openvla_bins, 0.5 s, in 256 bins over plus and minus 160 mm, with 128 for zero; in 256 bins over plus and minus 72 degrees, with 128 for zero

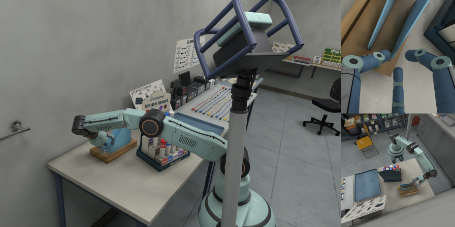R -338 174 1345, 29 47 83, 84 28 -46, 28, tips 0 -22 146, 19 11 147, -19 11 147. Base. Camera 853, 11 -90 -41

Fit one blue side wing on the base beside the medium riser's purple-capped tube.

134 140 150 128 128 128 51 128 128 128 128 128 128 128 128 128 128 128 128
